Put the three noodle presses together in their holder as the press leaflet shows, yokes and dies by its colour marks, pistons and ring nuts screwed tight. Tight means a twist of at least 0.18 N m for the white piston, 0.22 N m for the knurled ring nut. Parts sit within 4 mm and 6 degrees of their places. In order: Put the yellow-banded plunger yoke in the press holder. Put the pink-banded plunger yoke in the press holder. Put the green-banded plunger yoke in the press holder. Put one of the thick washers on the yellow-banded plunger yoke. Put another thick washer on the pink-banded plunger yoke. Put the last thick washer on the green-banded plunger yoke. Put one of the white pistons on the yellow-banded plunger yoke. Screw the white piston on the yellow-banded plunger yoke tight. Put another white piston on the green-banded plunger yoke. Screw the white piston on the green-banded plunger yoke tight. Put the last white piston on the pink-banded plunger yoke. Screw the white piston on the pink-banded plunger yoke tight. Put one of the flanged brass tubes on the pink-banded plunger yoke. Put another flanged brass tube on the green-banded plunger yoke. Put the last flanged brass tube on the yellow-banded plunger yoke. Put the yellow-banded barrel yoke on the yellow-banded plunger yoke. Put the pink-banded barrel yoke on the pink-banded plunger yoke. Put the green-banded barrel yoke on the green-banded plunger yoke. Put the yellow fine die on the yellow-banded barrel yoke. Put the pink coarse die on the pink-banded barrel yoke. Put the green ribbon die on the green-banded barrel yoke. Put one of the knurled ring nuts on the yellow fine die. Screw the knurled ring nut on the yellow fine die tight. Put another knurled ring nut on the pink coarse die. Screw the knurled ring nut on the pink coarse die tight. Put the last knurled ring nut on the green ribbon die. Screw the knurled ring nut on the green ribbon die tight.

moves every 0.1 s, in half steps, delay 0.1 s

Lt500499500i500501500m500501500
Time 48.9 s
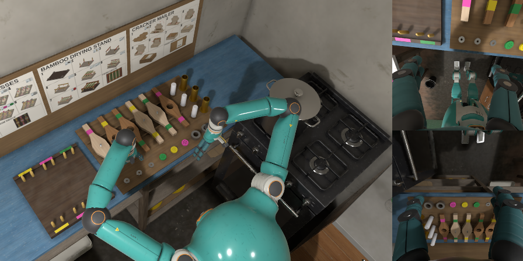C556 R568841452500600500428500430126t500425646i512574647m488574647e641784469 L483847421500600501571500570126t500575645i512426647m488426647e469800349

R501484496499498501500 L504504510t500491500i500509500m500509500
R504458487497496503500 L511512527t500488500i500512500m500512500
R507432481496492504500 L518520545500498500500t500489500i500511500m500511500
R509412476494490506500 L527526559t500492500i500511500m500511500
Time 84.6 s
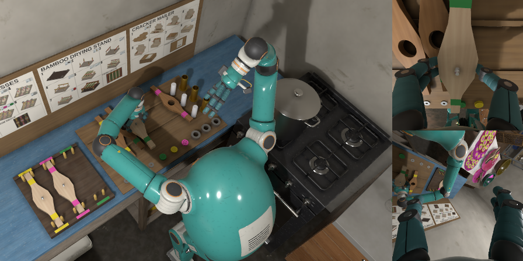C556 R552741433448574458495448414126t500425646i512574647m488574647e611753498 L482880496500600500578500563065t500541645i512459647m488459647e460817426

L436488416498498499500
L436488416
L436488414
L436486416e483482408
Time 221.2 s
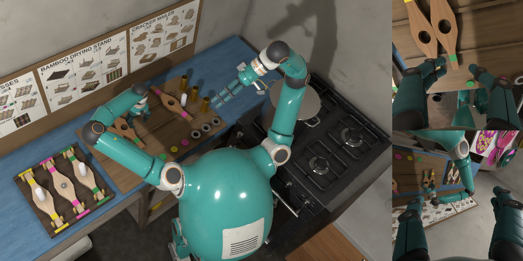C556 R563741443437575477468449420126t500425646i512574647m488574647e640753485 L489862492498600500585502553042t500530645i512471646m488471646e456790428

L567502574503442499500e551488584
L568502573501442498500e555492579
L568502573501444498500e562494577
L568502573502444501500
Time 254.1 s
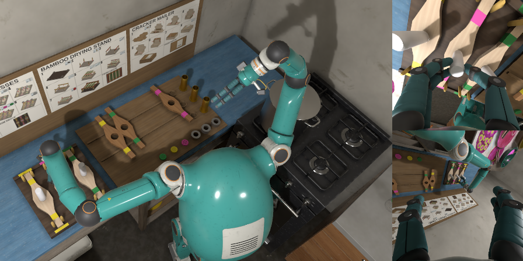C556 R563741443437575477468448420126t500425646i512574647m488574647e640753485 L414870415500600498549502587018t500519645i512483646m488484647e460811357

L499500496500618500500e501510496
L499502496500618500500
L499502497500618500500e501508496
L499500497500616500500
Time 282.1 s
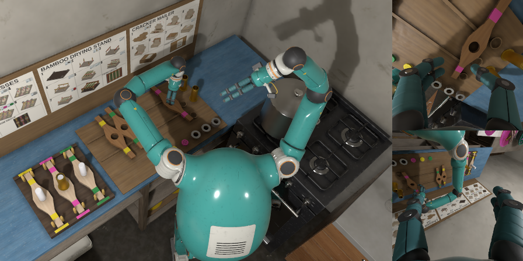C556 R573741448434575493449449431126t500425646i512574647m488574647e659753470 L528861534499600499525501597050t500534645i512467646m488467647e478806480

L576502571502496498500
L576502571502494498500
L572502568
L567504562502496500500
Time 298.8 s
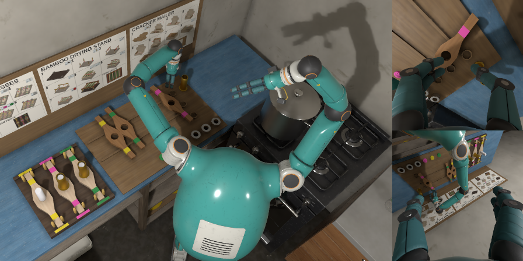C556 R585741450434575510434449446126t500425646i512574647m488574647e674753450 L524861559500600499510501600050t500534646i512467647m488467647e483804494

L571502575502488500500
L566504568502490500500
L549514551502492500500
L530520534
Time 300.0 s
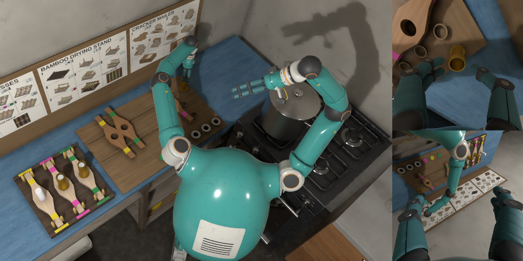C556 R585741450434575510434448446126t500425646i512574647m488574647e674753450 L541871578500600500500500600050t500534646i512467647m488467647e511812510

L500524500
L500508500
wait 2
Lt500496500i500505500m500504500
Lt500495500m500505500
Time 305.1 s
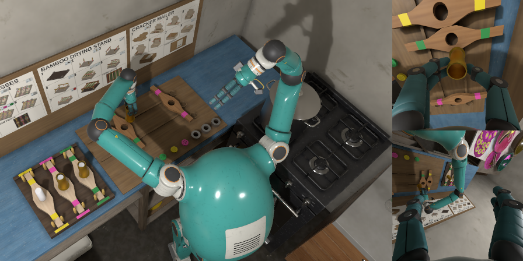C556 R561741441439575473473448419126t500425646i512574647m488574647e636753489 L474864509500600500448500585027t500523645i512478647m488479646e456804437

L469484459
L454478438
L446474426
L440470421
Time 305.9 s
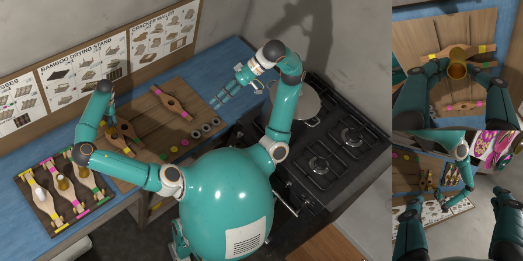C556 R561741441439574473473448419126t500425646i512574647m488574647e636753489 L453854481500600501448499585027t500523645i512478647m488479646e448801409

L441470419
L441470419
L438470420
L438470420
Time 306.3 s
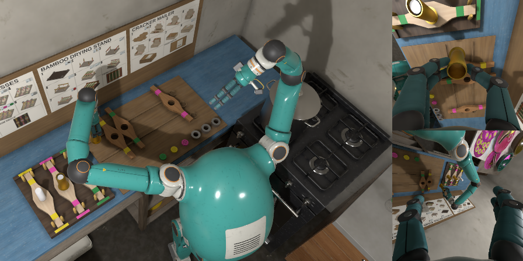C556 R561741441439574473473448419126t500425646i512574647m488574647e636753489 L440847463500600501448500585027t500523645i512478647m488479646e448801392

L438470420
L438474420
L439478418
L438484416
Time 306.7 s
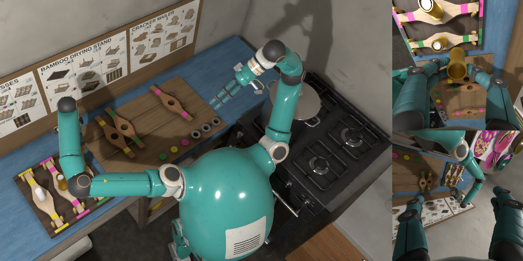C556 R561741441439574473473448419126t500425646i512574647m488574647e636753489 L426841445500600501448500585027t500523645i512478647m488479646e451801379

L437492417e512508462
L437496417
L437496417
L438496416
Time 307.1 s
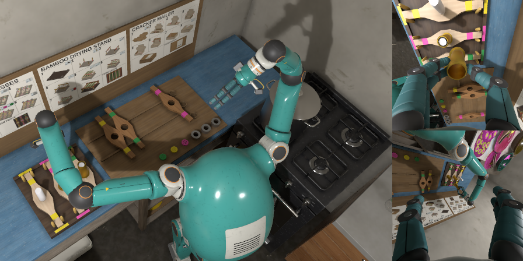C556 R561741441439574473473448419126t500425646i512574647m488574647e636753489 L412840426500600501448500585027t500523645i512479647m488478646e454802370

L436496415i500512496
L437496417
L443498424
L457508443
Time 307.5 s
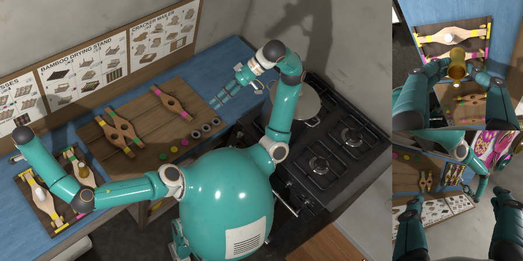C556 R561741441439574473473448419126t500425646i512574647m488574647e636753489 L398839408501600501447500585026t500522645i512481646m488478646e455802366

L473518465e496510498
L487514484e499508497
hold
hold
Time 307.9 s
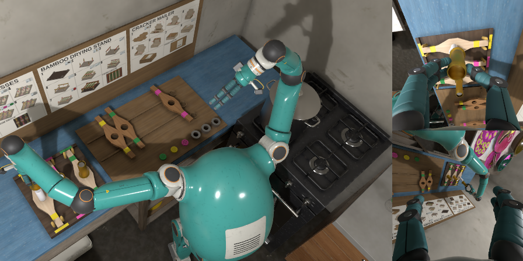C556 R561741441439575473473448419126t500425646i512574647m488574647e636753489 L393842401500600500448500585026t500522645i512481646m488477646e455803366

hold
L506510490
L513522479498500499500
L509526484
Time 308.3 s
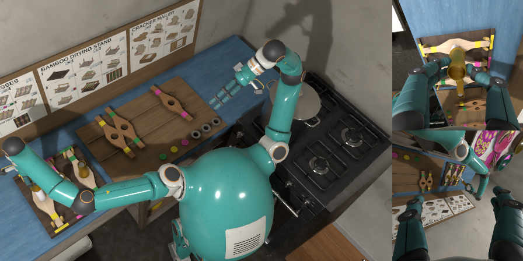C556 R561741441439575473473448419126t500425646i512574647m488574647e636753489 L394843399500600500448500585026t500522645i512481646m488477646e456803364

L504526495
L502532501
L500538500t500483493i500510497m500516495
L500550500
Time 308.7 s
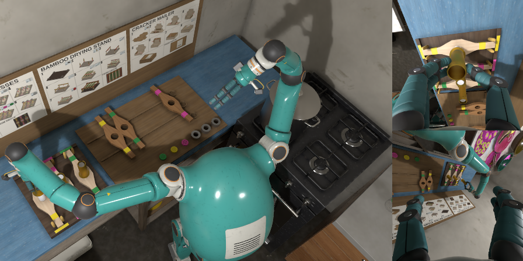C556 R561741441439575473473448419126t500425646i512574647m488574647e636753489 L394850398500600499447501585026t500522645i512481646m488478646e457803361

L500562500
L500562500e500510494
L500554500e500512496
L500540500
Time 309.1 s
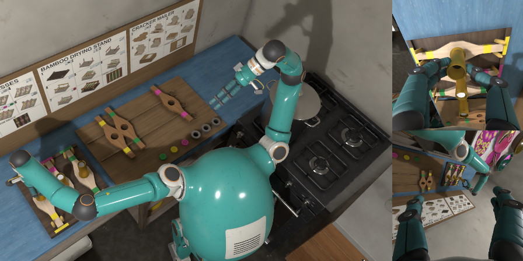C556 R561741441439575473473448419126t500425646i512574647m488574647e636753489 L394863398500600499447501585026t500522645i512480646m488477646e458804360

L500528500
L499514502
hold
hold
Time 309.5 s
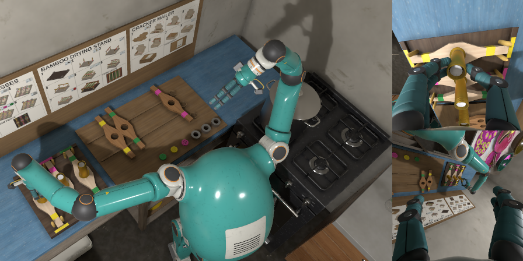C556 R561741441439575473473448419126t500425646i512574647m488574647e636753489 L394869398500600499448501585026t500522645i512480646m488477646e457805360

hold
Lt500491498i500505499m500508498
Lt500500501i500501500m500501500
Lt500501500i500499500m500499500
Lt500502499i500497500m500497500
Lt500503499i500496500m500496500
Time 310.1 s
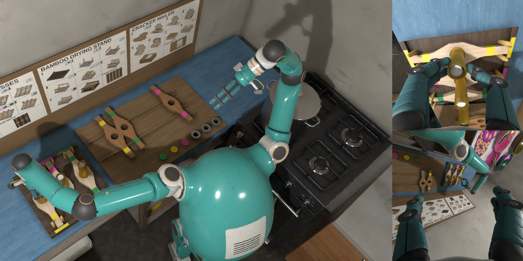C556 R561741441439575473473448419126t500425646i512574647m488574647e636753489 L394869398500600499448501585030t500524646i512479647m488476647e457805360

Lt500508500i500490500m500492500
Lt500509500i500489500
Li500492500
Lt500503500
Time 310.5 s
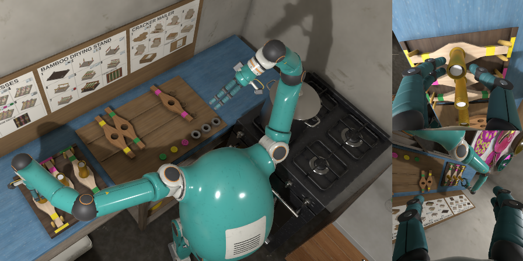C556 R561741441439575473473448419126t500425646i512574647m488574647e636753489 L394869398500600499448501585047t500532645i512469647m488468647e457805360

hold
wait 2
L500488500
L500468500
L500454500
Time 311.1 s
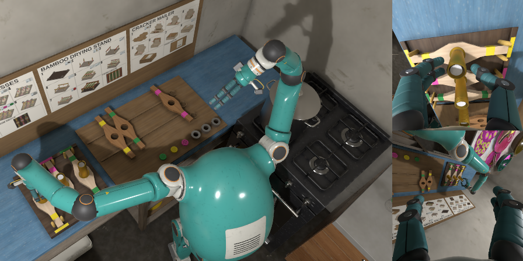C556 R561741441439575473473448419126t500425646i512574647m488574647e636753489 L394868398500600499448501585050t500534645i512467647m488467647e457805360

L500454500
L500466500
hold
hold
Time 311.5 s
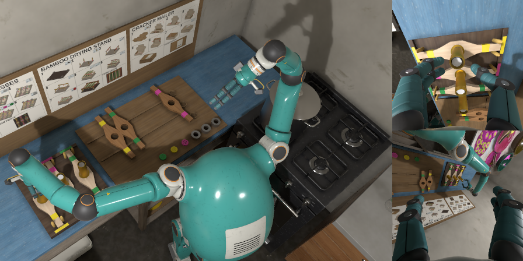C556 R561741441439574473473448419126t500425646i512574647m488574647e636753489 L394858398500600499447501585050t500534645i512467647m488467647e458804360

L500500500
hold
L509500510500506500500t500508500i500492500m500492500
L525502528500514500500t500513500i500488500m500487500
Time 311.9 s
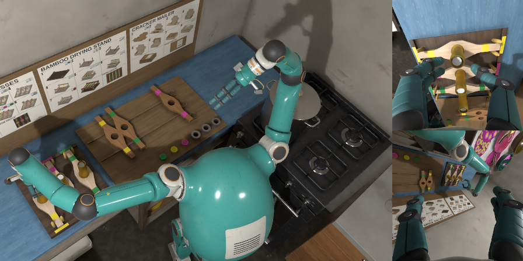C556 R561741441439575473473448419126t500425646i512574647m488574647e636753489 L394858398500600499448501585051t500534645i512467647m488467647e458804360

L544502544501522498500t500511500
L558500559501530498500e504506491
L566500566502536501500e500508494
L570502570502538501500e501502498
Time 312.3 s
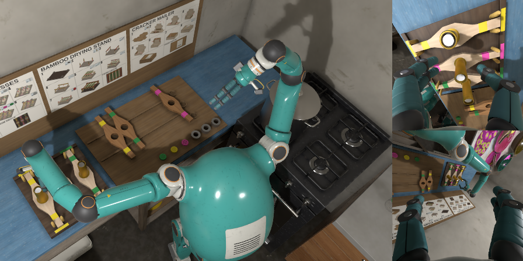C556 R561741441439575473473448419126t500425646i512574647m488574647e636753489 L405858409500600500465501594074t500546645i512456647m488455647e458804359

L572504571501538498500i500499500e494500508
L570502570501538498500e491498516
L568502571501538498500e489496521
L569502570501538498500e486496529
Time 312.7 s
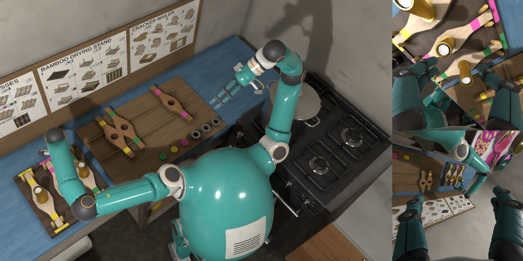C556 R561741441439575473473448419126t500425646i512574647m488574647e636753489 L421859425500600500494500600075t500547645i512455647m488455647e458804360

L570500572501538498500e482500534
L572504571501538498500
L570504572500538500500
L569508570500536500500
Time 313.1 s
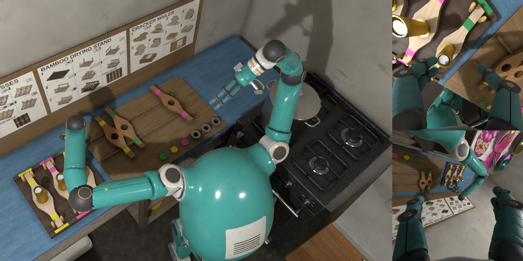C556 R561741441439575473473448419126t500425646i512574647m488574647e636753489 L436859441500600500524500597075t500547645i512455647m488455647e454804368

L569514570501536498500
L570528570501538498500
L569538570501538498500
L569542570501538498500
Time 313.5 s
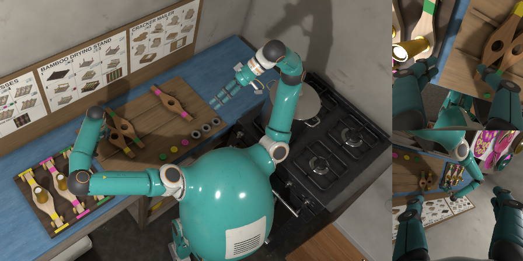C556 R561741441439575473473448419126t500425646i512574647m488574647e636753489 L452864457500600499550501586075t500547645i512455647m488455647e450802381

L569540570502536501500
L569542570502536501500
L557540556501530498500
L537540537501520498500e501502550
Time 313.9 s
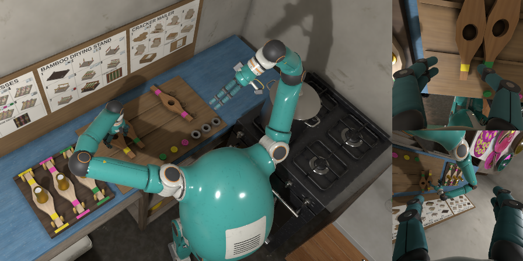C556 R561741441439575473472448419126t500425646i512574647m488574647e636753489 L467873472500600499572501569075t500547645i512455647m488455647e447802400

L518530520502510501500e502502531
L508512508502504501500
hold
hold
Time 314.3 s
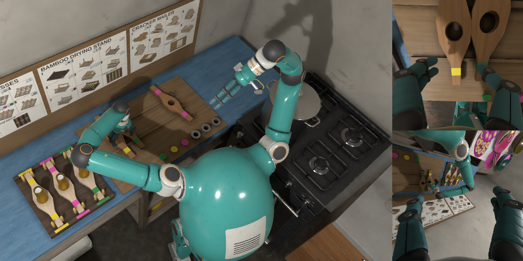C556 R561741441439575473473448419126t500425646i512574647m488574647e636753489 L471878476500600500577500564075t500547645i512455647m488455647e448803408

hold
L511516485500494500500
L521534470500490500500
L521544470500490500500
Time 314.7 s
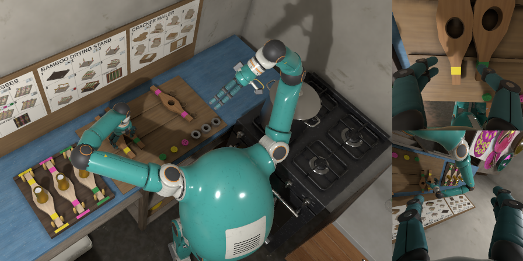C556 R561741441439574473473448419126t500425646i512574647m488574647e636753489 L472881474500600500575500566075t500547645i512455647m488455647e447803407

L515546480500492500500
L498536499
L482522518
L472510530
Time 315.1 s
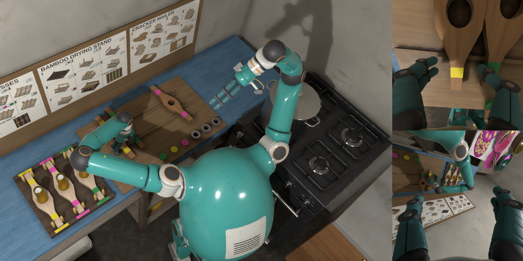C556 R561741441439575473473448419126t500425646i512574647m488574647e636753489 L473889471500600500572500569075t500547645i512455647m488455647e447806406

L470502531
L470500531
L472500532
L470502531e504496521
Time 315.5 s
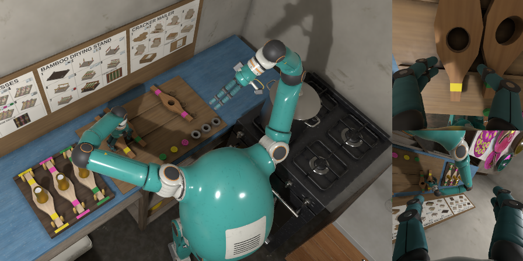C556 R561741441439575473473448419126t500425646i512574647m488574647e636753489 L467890478500600500572500569075t500547645i512455647m488455647e447807411

L470502531e504496521
L472504530e502506520
L476508527
L485506515
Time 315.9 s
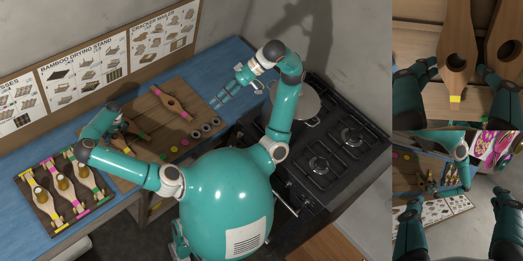C556 R561741441439574473473448419126t500425646i512574647m488574647e636753489 L461891485500600500572500569075t500546645i512455647m488455647e448808415

hold
hold
L500500500
Lt500496500i500504500m500504500
Lt500495500i500505500
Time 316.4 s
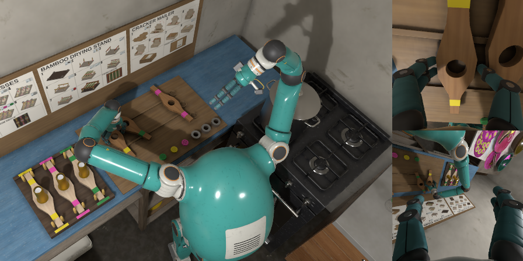C556 R561741441439574473473448419126t500425646i512574647m488574647e636753489 L459891486500600500572500569075t500547645i512455647m488455647e448809417

Lt500495500m500505500
Lt500495500i500505500m500505500
Lt500497500i500502500m500502500
Lt500491499i500507499m500507499
Lt500484497i500512498m500512498
Lt500481497i500514498m500514498
L500494500t500480497i500515498m500515498
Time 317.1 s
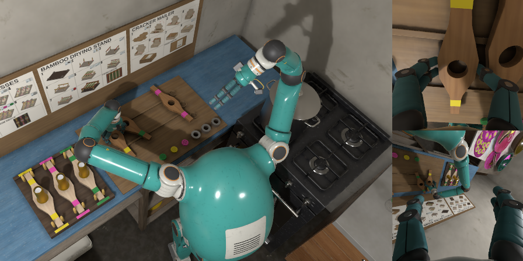C556 R561741441439575473473448419126t500425646i512574647m488574647e636753489 L459891486500600500572500569065t500542645i512459647m488459647e448809417

L497472497
L491450490
L474438468
L457440443500502500500
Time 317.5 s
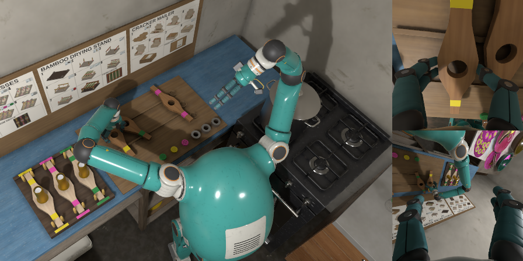C556 R561741441439574473473448419126t500425646i512574647m488574647e636753489 L458886485500600500572500569065t500541645i512459647m488459647e448807415

L445442429
L440446425
L439448423
L440450425498502499500
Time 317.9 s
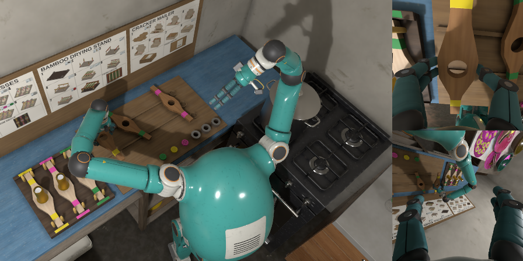C556 R561741441439574473473448419126t500425646i512574647m488574647e636753489 L447873470500600500573500569065t500541645i512459647m488459647e447803397

L438450425
L439452423500502500500
L436464419
L435478417
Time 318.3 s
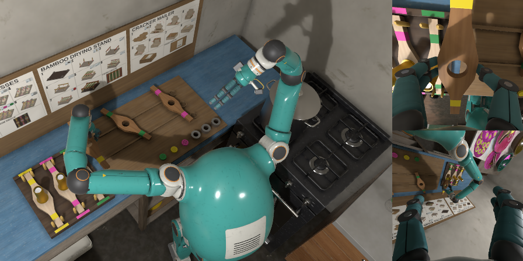C556 R561741441439574473473448419126t500425646i512574647m488574647e636753489 L434862453500600500574500568065t500541645i512459647m488459647e450802381

L434488414498502499500
L431492415e517506455
L431494415e514510460
L433494416499502502500e514508467
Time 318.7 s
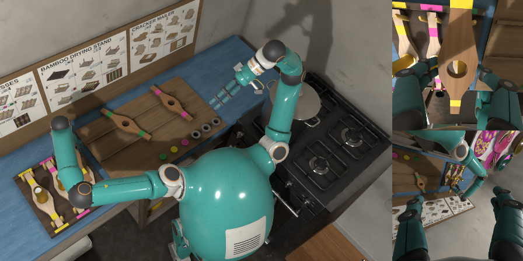C556 R561741441439574473473448419126t500425646i512574647m488574647e636753489 L419858434501600500574499567065t500541645i512459647m488459647e454803369

L432494413e511506474
L434494414
L433494416500502500500
L438498420
